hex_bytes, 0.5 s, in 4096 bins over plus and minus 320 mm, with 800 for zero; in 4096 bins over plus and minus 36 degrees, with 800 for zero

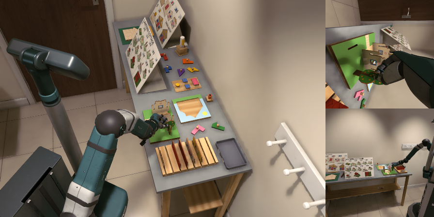R 34 1183 902, 71 66 24, -31 -1 95, 0, tips 16 41 124, 21 54 125, 4 54 125. Base. Camera 2072, 1 76 65, 100 -1 0

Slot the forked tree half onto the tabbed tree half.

83080082C800800800FFF800800800800800800800800800800800800
